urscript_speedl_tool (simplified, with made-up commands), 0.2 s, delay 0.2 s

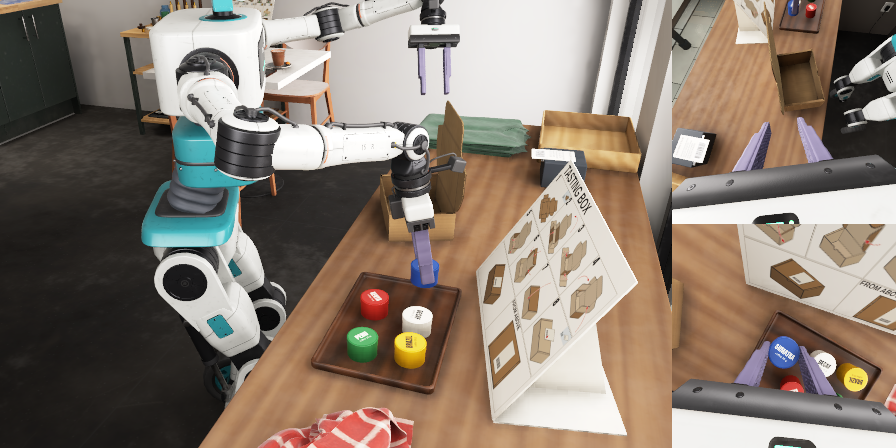R 161 603 962, 18 98 0, 2 0 -100, 51. L 254 420 1548, 1 87 -50, -100 0 -2, 50. Base. Camera 685, -1 47 88, 100 1 0

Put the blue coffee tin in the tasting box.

right: speedl(in_tool([0.001, 0.002, -0.001, 0.00, 0.00, 0.00]), a=5)
right: rq_move(171)
left: speedl(in_tool([0.000, 0.000, 0.000, 0.00, 0.00, 0.00]), a=5)
left: rq_move(156)
set_base([0.000, 0.000, 0.00])
